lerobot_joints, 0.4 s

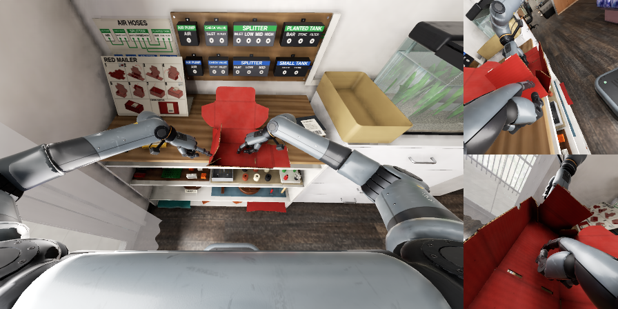R joints 40 44 -52 90 83 -55 -43, 564 -98 811, 0 1 -100, 18 98 1, 0, tips 35 77 95, 29 110 121, 6 40 65, -13 38 59. L joints 42 69 -60 111 88 -51 -33, 505 189 856, -3 12 -99, -24 96 12, 0, tips 34 -82 88, 33 -139 101, 6 -40 64, -13 -38 59. Torso joints 680. Base. Head 0 55. Camera 118 0 1424, 58 0 -82, 0 -100 0
{"right_j1.pos": 39.7, "right_j2.pos": 44.2, "right_j3.pos": -51.6, "right_j4.pos": 90.0, "right_j5.pos": 83.2, "right_j6.pos": -55.4, "right_j7.pos": -43.3, "right_grip.pos": 0, "right_thumb_x.pos": 34.9, "right_thumb_y.pos": 77.1, "right_thumb_z.pos": 94.7, "right_index_x.pos": 29.5, "right_index_y.pos": 109.7, "right_index_z.pos": 120.6, "right_middle_x.pos": 5.6, "right_middle_y.pos": 40.3, "right_middle_z.pos": 64.8, "right_ring_x.pos": -13.0, "right_ring_y.pos": 37.8, "right_ring_z.pos": 59.2, "left_j1.pos": 42.2, "left_j2.pos": 69.3, "left_j3.pos": -59.5, "left_j4.pos": 111.3, "left_j5.pos": 88.3, "left_j6.pos": -51.3, "left_j7.pos": -33.0, "left_grip.pos": 0, "left_thumb_x.pos": 34.0, "left_thumb_y.pos": -81.9, "left_thumb_z.pos": 87.7, "left_index_x.pos": 32.8, "left_index_y.pos": -138.9, "left_index_z.pos": 101.1, "left_middle_x.pos": 5.6, "left_middle_y.pos": -40.2, "left_middle_z.pos": 64.1, "left_ring_x.pos": -13.0, "left_ring_y.pos": -37.6, "left_ring_z.pos": 58.9, "t1.pos": 680.2, "forward.pos": 0.0, "left.pos": 0.0, "turn_left.pos": 0.0, "pan.pos": -0.1, "tilt.pos": 55.0}

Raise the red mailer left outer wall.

{"right_j1.pos": 40.7, "right_j2.pos": 43.0, "right_j3.pos": -54.4, "right_j4.pos": 88.3, "right_j5.pos": 79.6, "right_j6.pos": -56.2, "right_j7.pos": -40.9, "right_grip.pos": 0, "right_thumb_x.pos": 34.8, "right_thumb_y.pos": 77.2, "right_thumb_z.pos": 94.8, "right_index_x.pos": 28.5, "right_index_y.pos": 93.7, "right_index_z.pos": 125.6, "right_middle_x.pos": 5.6, "right_middle_y.pos": 40.8, "right_middle_z.pos": 64.6, "right_ring_x.pos": -13.2, "right_ring_y.pos": 37.1, "right_ring_z.pos": 59.8, "left_j1.pos": 42.5, "left_j2.pos": 68.6, "left_j3.pos": -60.0, "left_j4.pos": 110.6, "left_j5.pos": 87.8, "left_j6.pos": -51.8, "left_j7.pos": -32.7, "left_grip.pos": 0, "left_thumb_x.pos": 34.1, "left_thumb_y.pos": -81.9, "left_thumb_z.pos": 87.5, "left_index_x.pos": 33.8, "left_index_y.pos": -143.6, "left_index_z.pos": 95.5, "left_middle_x.pos": 5.6, "left_middle_y.pos": -39.7, "left_middle_z.pos": 64.1, "left_ring_x.pos": -13.0, "left_ring_y.pos": -37.7, "left_ring_z.pos": 59.0, "t1.pos": 679.1, "forward.pos": 0.0, "left.pos": 0.0, "turn_left.pos": 0.0, "pan.pos": -0.1, "tilt.pos": 55.0}
